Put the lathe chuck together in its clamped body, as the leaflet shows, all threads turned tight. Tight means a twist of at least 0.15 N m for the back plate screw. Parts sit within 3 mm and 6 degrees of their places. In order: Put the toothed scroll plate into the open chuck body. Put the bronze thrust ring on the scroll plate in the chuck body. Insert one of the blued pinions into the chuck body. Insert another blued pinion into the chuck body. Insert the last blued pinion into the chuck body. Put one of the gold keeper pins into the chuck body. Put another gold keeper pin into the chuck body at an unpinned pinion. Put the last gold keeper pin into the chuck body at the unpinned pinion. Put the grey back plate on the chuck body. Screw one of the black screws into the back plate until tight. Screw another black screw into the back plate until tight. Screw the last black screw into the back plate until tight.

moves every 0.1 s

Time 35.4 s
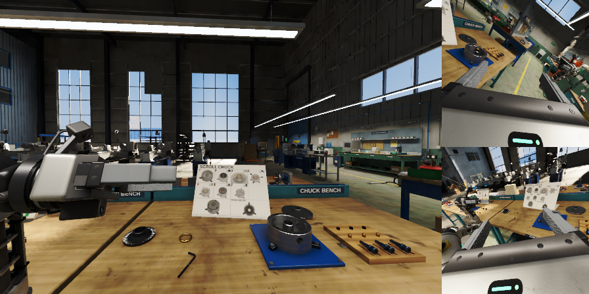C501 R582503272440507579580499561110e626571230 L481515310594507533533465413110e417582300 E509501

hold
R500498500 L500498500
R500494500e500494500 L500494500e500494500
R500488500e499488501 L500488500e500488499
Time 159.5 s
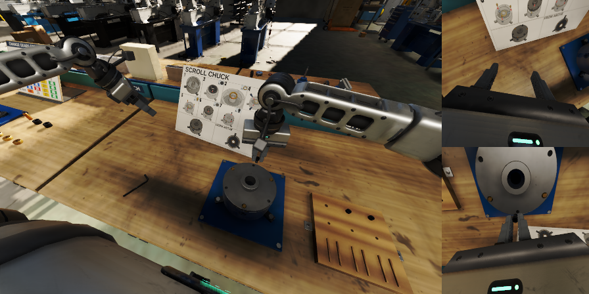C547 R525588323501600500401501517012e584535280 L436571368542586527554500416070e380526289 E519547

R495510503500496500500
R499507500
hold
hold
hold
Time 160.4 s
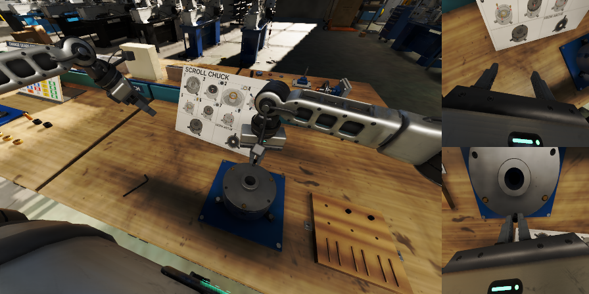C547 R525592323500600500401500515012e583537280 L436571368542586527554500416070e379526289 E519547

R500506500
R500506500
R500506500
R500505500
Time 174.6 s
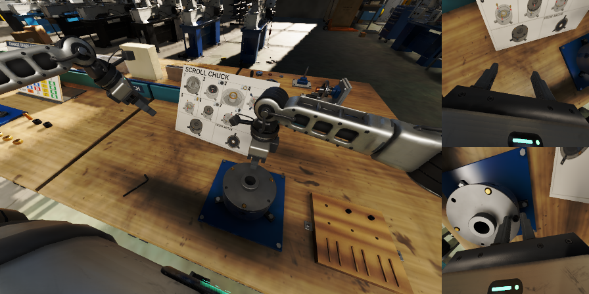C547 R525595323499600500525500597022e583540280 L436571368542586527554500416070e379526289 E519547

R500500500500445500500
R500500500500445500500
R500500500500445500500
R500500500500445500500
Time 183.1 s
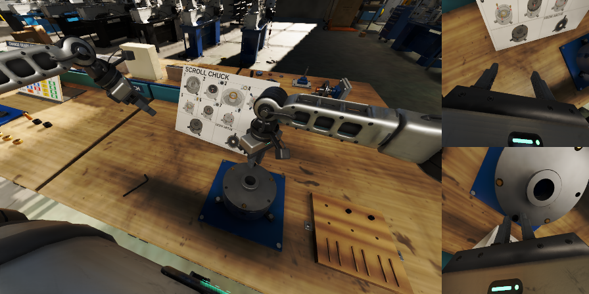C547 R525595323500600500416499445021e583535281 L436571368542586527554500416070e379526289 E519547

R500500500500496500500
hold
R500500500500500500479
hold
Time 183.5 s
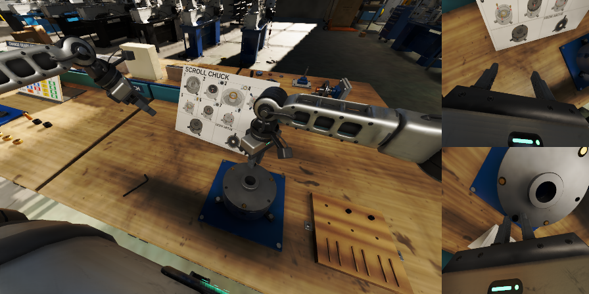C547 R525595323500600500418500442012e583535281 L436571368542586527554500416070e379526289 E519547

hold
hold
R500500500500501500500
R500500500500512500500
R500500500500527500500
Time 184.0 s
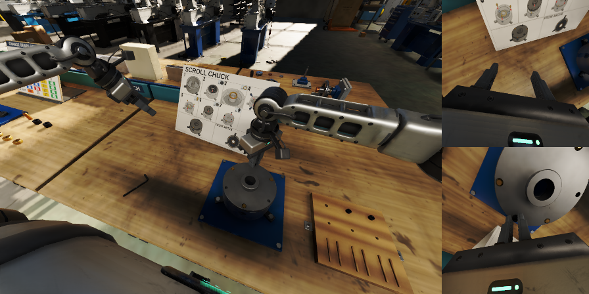C547 R525595323500600500412500453012e583535281 L436571368542586527554500416070e379526289 E519547

R500500500500540500500
R500500500500549500500
R500500500500554500500
R500500500499555500500
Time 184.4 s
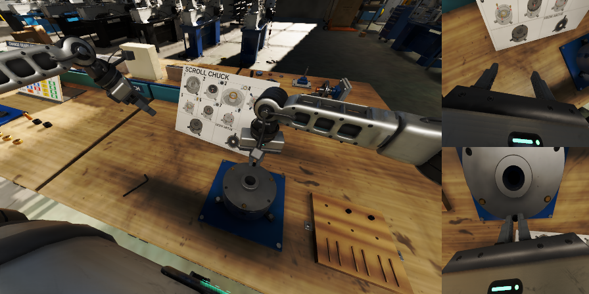C547 R525595323499600500403499526012e583536280 L436571368542586527554500416070e379525289 E519547

R500499500499555500500
R500499500500555500500
R500499500500555499500
R500499500499555500500e499507499
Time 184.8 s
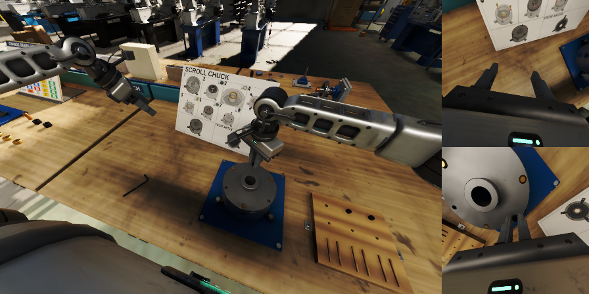C547 R525595323500600500455500589012e583538280 L436571368542586527554500416070e379526289 E519547

R500499500500555500500
R500499500500555500500
R500499500500555500500
R500499500500555500500
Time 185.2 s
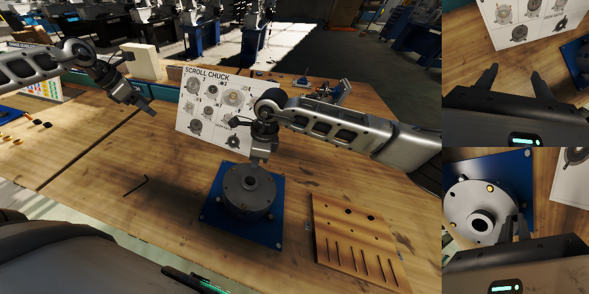C547 R525596323499600500536500593012e583541280 L436571368542586527554500416070e379526289 E519547

R500499500500555500500
R500499500499555500500
R500499500499555500500
R500499500500555499500
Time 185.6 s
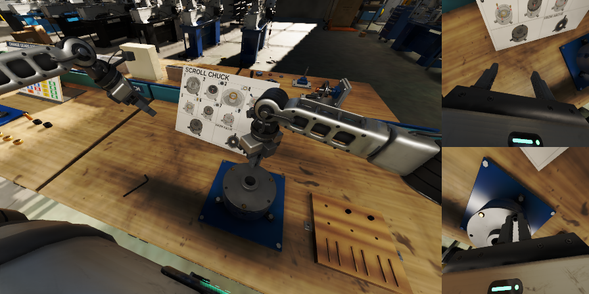C547 R525596323499600500593501536012e583543279 L436571368542586527554500416070e379526289 E519547

R500499500500555499500
R500499500500555500500
R500499500500555500500
R500499500499555500500
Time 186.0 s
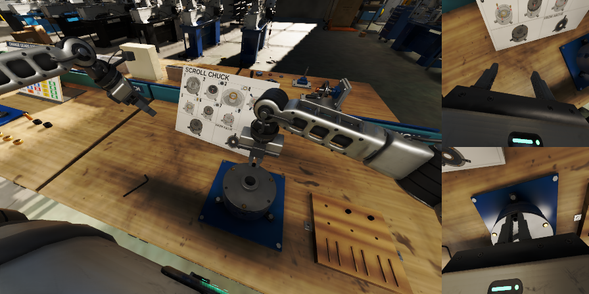C547 R525596323499600500589501455012e582546279 L436571368542586527554500416070e379526289 E519547

R500499500499555500500
R500499500500555499500
R500499500500555499500
R500499500500554500500
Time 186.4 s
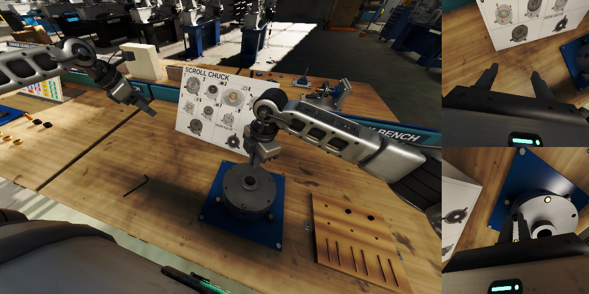C547 R525596323500600500527500404012e581549278 L436571368542586527554500416070e379526289 E519547

R500499500500548500500
R500499500499540500500
R500499500499525500500
R500499500500509500500
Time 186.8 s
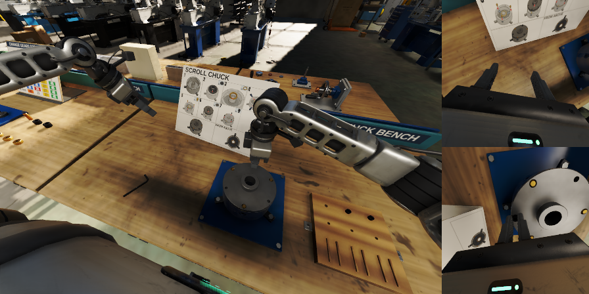C547 R525596323500600499478499402011e580552278 L436571368542586527554500416070e379526289 E519547

hold
hold
R500499500500500500510
hold
hold
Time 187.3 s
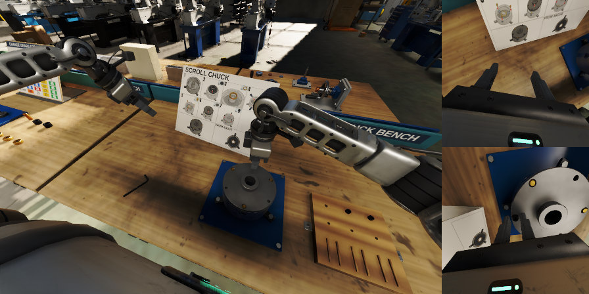C547 R525596323500600500478499403021e580552278 L436571368542586527554500416070e379526289 E519547

hold
R500500500500491500500
R500500500500470500500
R500500500501452500500
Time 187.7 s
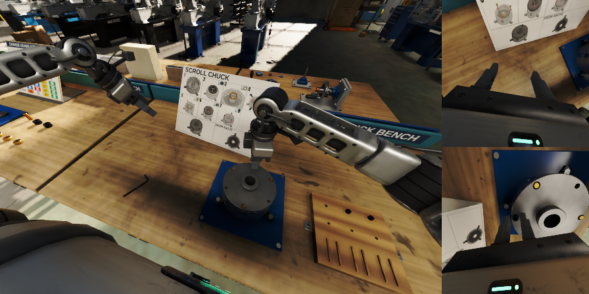C547 R525595323500600499498499400021e580551278 L436571368542586527554500416070e379526289 E519547

R500501500501446500500
R500500500500445500500e502495501
R500500500500445500500
R500500500500445500500
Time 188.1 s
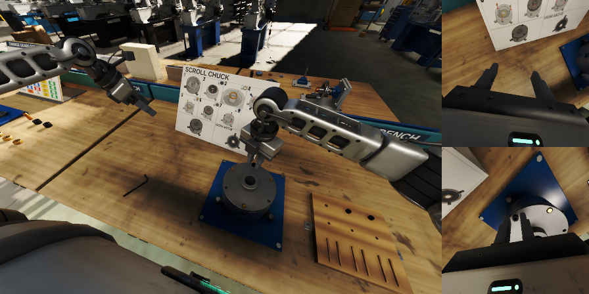C547 R525595323500600500572500431021e581548279 L436571368542586527554500416070e379526289 E519547

R500500499500445501500
R500500500500445501500
R500500500500446500500
R500500500500446500500
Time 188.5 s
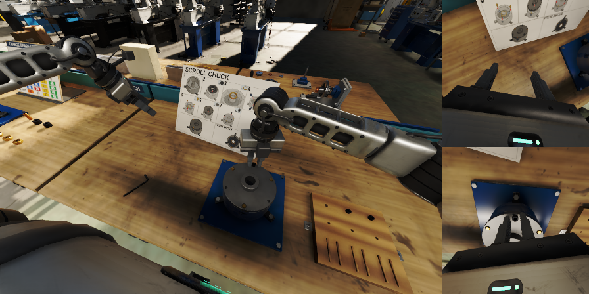C547 R525595323500600499600500507021e582544279 L436571368542586527554500416070e379526289 E519547

R500500500501445500500
R500499500501445501500
R500500500500445501500
R501500500500445500500
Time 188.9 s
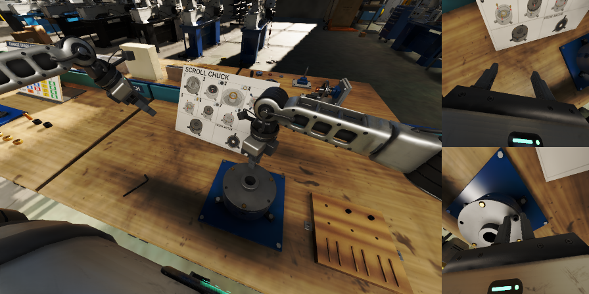C547 R525595323499600500562501579021e583541280 L436571368542586527554500416070e379526289 E519547

R500500500500445500500
R500500500500445500500
R500500500500445500500
R500500500500446501500
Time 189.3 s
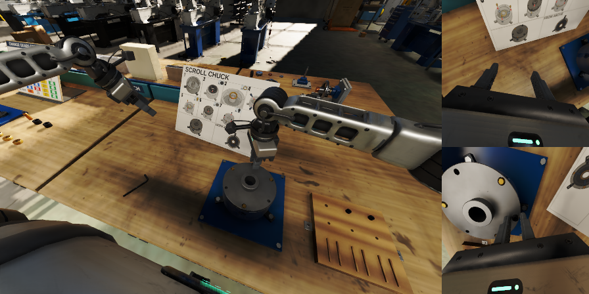C547 R525595323500600500483500599021e583539280 L436571368542586527554500416070e379526289 E519547

R500500500500446501500
R500500500501445500500
R500500500501445500500
R500500500500445500500
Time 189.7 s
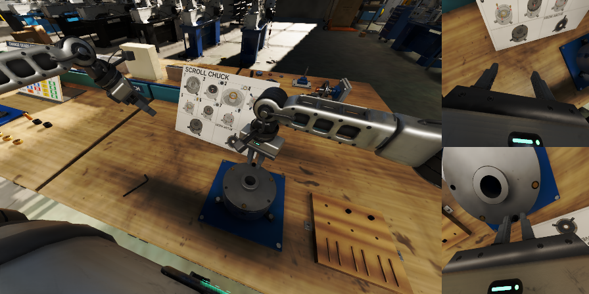C547 R525595323500600500416500554021e583537280 L436571368542586527554500416070e379526289 E519547

R500500500500445500500
R500500500500445501500
R500500500500445501500
R500500500500451500500
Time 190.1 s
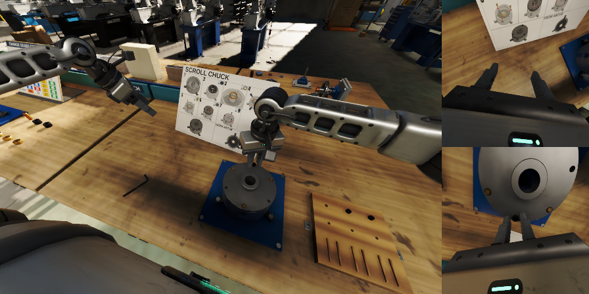C547 R525595323499600500404499474021e583536280 L436571368542586527554500416070e379526289 E519547

R500500500500466500500
R500500500500481500500
R500500500500492500500
hold
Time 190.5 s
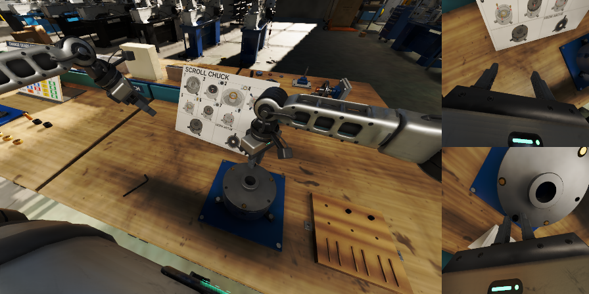C547 R525595323499600499418499442021e583535281 L436571368542586527554500416070e379526289 E519547

hold
R500500500500500500479
hold
hold
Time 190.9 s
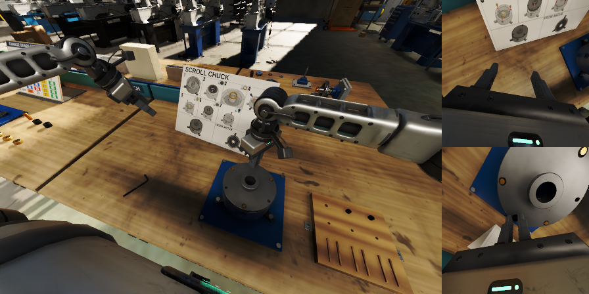C547 R525595323499600499419499442012e583535281 L436571368542586527554500416070e379526289 E519547

hold
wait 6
R500502499500506500500
R500504499500519500500
R500507499500532500500
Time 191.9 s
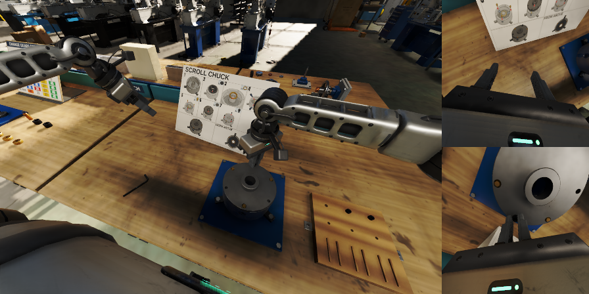C547 R525596323499600500409500459011e583536281 L436571368542586527554500416070e379526289 E519547

R500509499499541500500
R500510499499545500500
R500510499499546500500
R500511499499546500500
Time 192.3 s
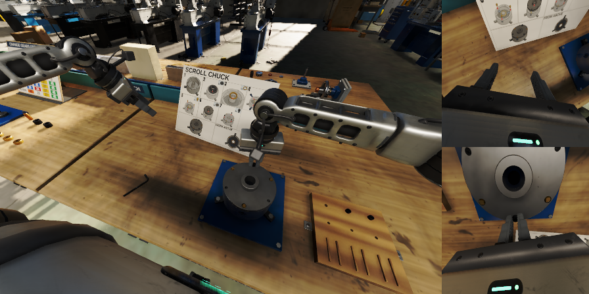C547 R525596323500600501403499524011e583537281 L436571368542586528554500416070e379526289 E519547

R500512499499546500500
R500511499499546500500
R500511499499547500500
R500511499499547500500
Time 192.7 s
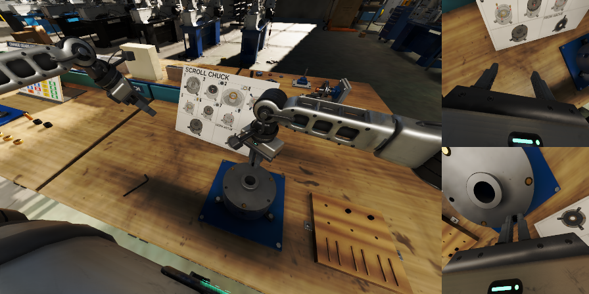C547 R525596323500600501441499581011e583538281 L436571368542586527554500416070e379526289 E519547

R500511499499546500500
R500511499499546501500
R500511499499547501500
R500511499498547500500
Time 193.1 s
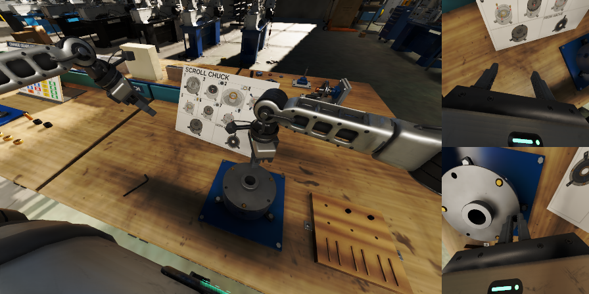C547 R525596323500600501507499600011e583540280 L436571368542586527554500416070e379526289 E519547

R500511499498546500500
R500511499499546500500
R500511499499546500500
R500510499499546500500
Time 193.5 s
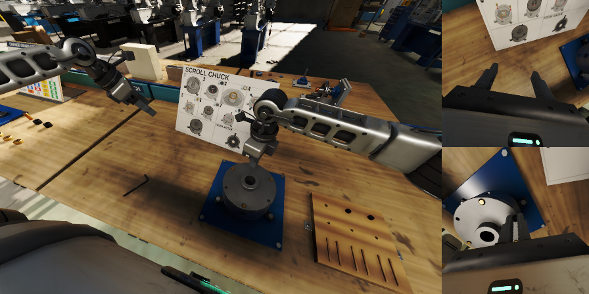C547 R525596323500600501569500573011e583542280 L436571368542586528554500416070e379526289 E519547

R500510499499547500500
R500511499499547500500
R500510499499546500500
R500510499499546500500
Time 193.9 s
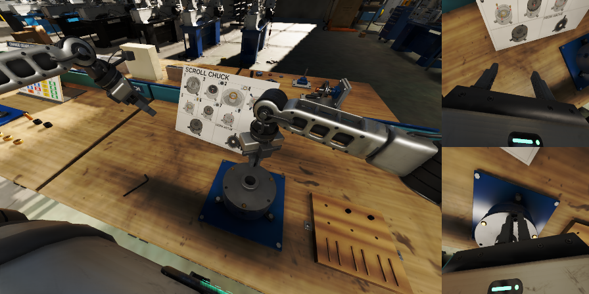C547 R525596323500600501599500511011e583544280 L436571368542586527554500416070e379526289 E519547

R500511499499547500500
R500511499499547500500
R500511499498547500500
R500511499498547501500
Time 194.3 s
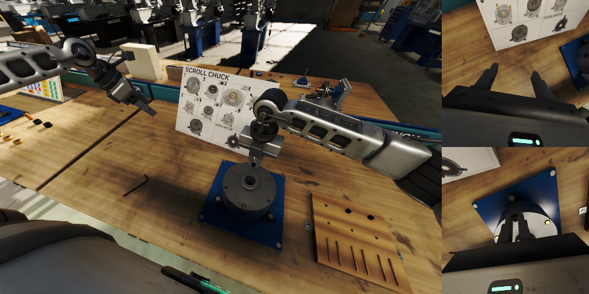C547 R525596323500600500584500445012e582546279 L436571368542586528554500416070e380526289 E519547

R500511499499547500500
R500511499499547500500
R499511499499547500500
R499511499499546500500
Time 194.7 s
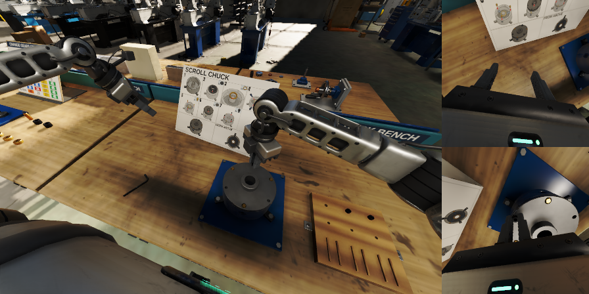C547 R525596323500600501529501404012e581549279 L436571368542586528554500416070e379526290 E519547

R499511499499544500500
R499511499499541500500
R499511499499530500500
R500511499499514500500
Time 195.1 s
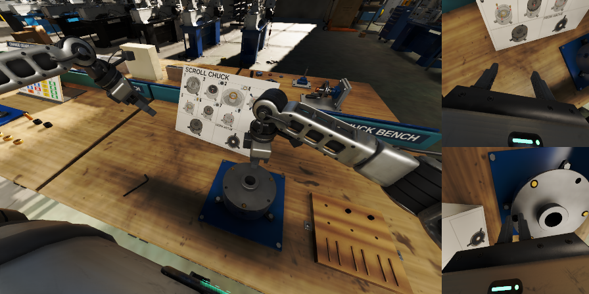C547 R525596323500600501480501402012e580552278 L436571368542586527554500416070e379526289 E519547

hold
hold
R500501500
R500502499499500500510
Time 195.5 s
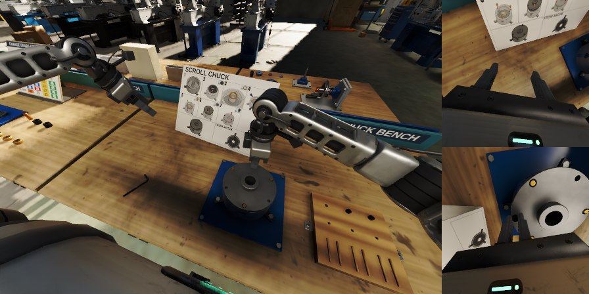C547 R525596323500600500478500402012e580552278 L436571368542587527554500416070e379526289 E519547

R500502499499500501505
hold
R501500501500500500500
hold
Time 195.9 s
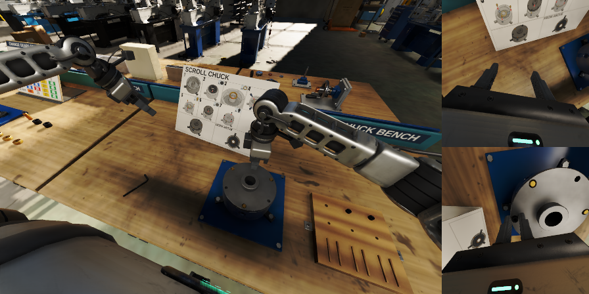C547 R525596323499600499478499402017e580552278 L436571368542586527554500416070e379526289 E519547

R500497500500494500500
R500494500500485500500
R500496500500475500500
R500499500500467500492
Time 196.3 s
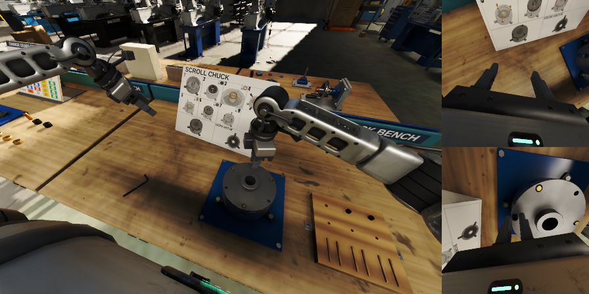C547 R525595323500600499507499400016e581550278 L436571368542586527554500416070e379526289 E519547

R500500500500463500500
R500501499500464500500
R500501500500478500500
hold
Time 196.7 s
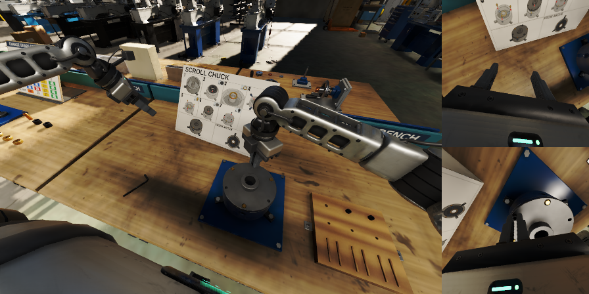C547 R525595323500600499546499411008e581548279 L436571368542586527554500416070e379526289 E519547

R500501500500499500500
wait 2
R500503500
R500506500
R500509500
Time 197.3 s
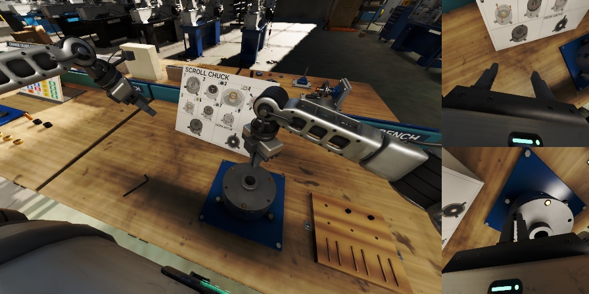C547 R525595323500600500546500411008e581548279 L436571368542586527554500416070e379526289 E519547

R500512500
R500515500
R500518500
R500521500
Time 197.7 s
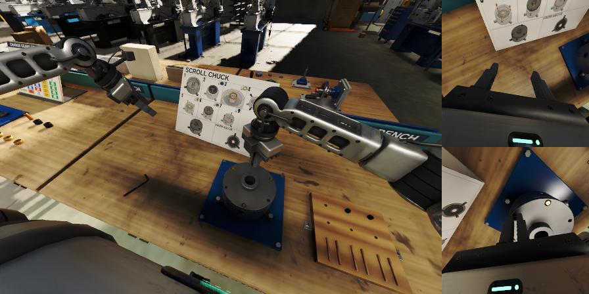C547 R525595324500600501546501411008e581548279 L436571368542586528554500416070e380526290 E519547

R500522500498502500500
R500523500498509500500
R500523500498516500500
R500523499499519500500
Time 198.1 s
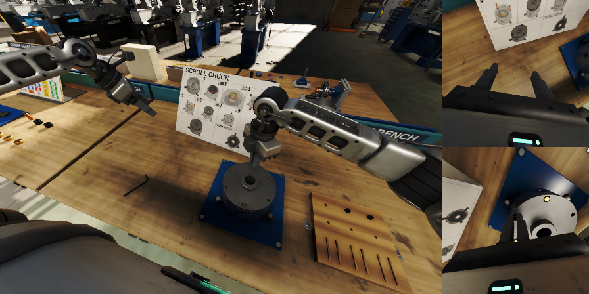C547 R525595324500600500532500405008e581549280 L436571368542586528554500416070e380526290 E519547

R500523499499520500500
R500523499498521500500
R500522499498521500500
R500522499498521500500
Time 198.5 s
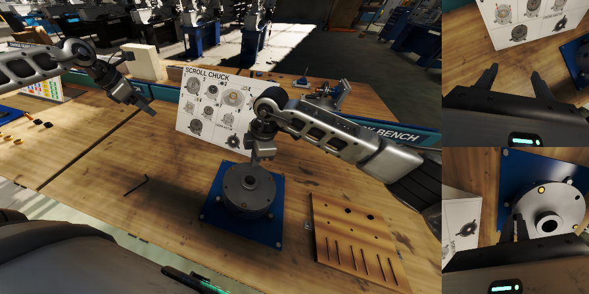C547 R525595324500600501503501400008e581550279 L436571368542586528554500416070e380526290 E519547

R500523499498519500500
R500523499498512500500
R501523499498505500500
hold
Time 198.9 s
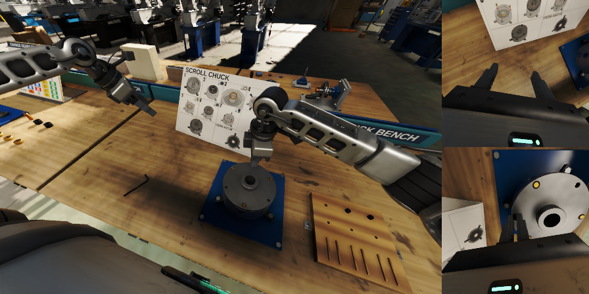C547 R525595324500600501488501401008e580551279 L436571368542586528554500416070e380526290 E519547

hold
R501500501
R501499499
R500499499
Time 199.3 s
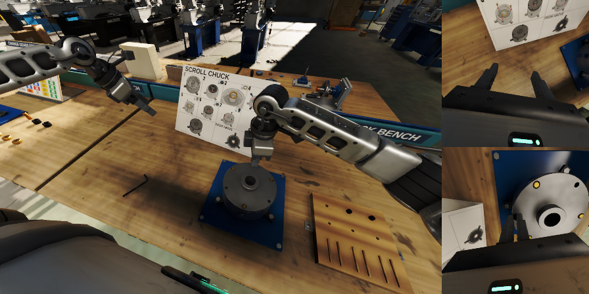C547 R525594323500600499488499401008e580550278 L436571368542587527554500416070e379525289 E519547

R500498498
R500492500
R501486501500499500500
R506486498500495500500
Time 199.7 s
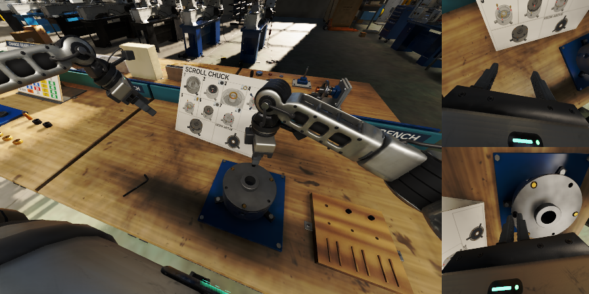C547 R525590323500600499490499401008e580549279 L436571368542586527554500416070e379525289 E519547

R514489494500489500517
R523495490500481500500e525488490
R530499487500475501500e532487485
R534501485500472501500
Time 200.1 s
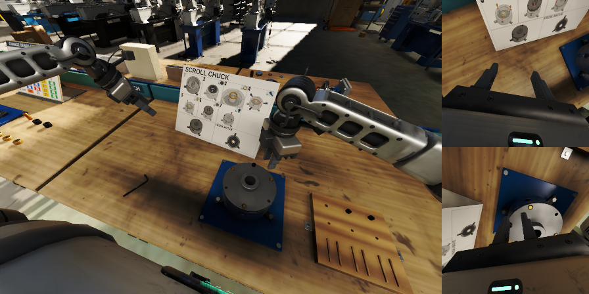C547 R536588318499600499521499402025e590545274 L436571368542586527554500416070e379526289 E519547

R536503484499471500500
R536504484499470500500
R536505484500469501500
R537506484500469501500
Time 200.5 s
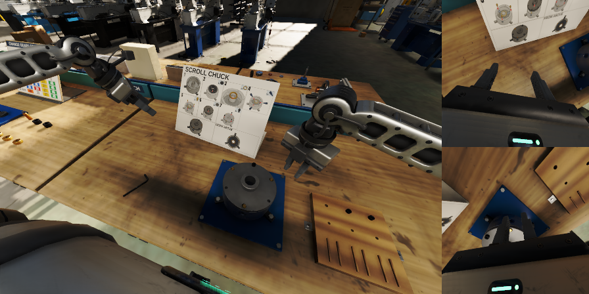C547 R552590310499600499562500422025e603544263 L436571368542586527554500416070e379526289 E519547

R537506484500469500500
R536507484500469500500
R536507484500470500500
R537507484500470500500
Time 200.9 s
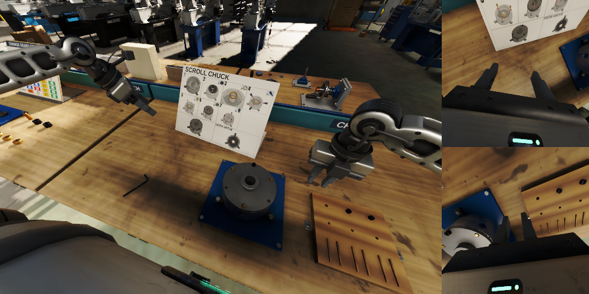C547 R568593303499600499591500458025e613543250 L436571368542586527554500416070e379526289 E519547

R537508483500469500500
R537509484500469500500
R536509484500469500500
R535510484500470500500
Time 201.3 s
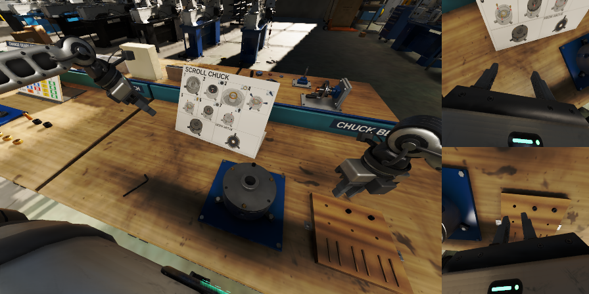C547 R584596295500600499600500503025e619541235 L436571368542586527554500416070e379526289 E519547

R533512485500472500500
R527514488499477500500
R521514491500482500500
R512514495500489500500
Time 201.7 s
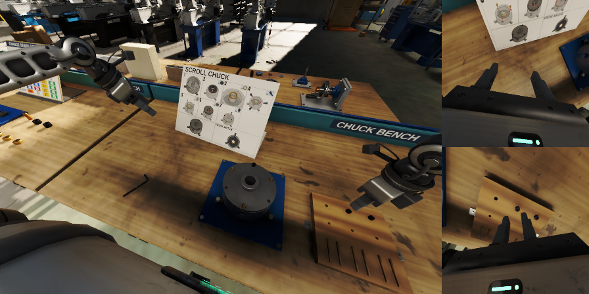C547 R595602290500600498594501534025e622540225 L436571368542586527554500416070e379526289 E519547

R505512497
R501507500
R500502500500500500500
hold
hold
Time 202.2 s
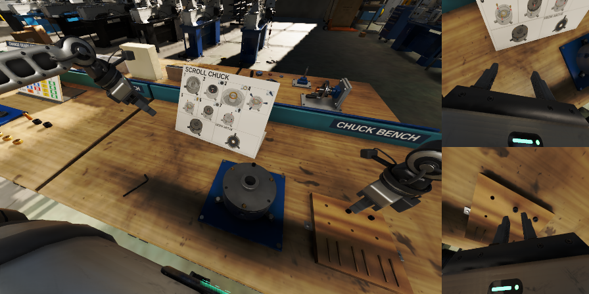C547 R596605290500600498593501536025e622540224 L436571368542586527554500416070e379526289 E519547

R500507501501500500500
R500514503502499500500
R499518502
R500517501
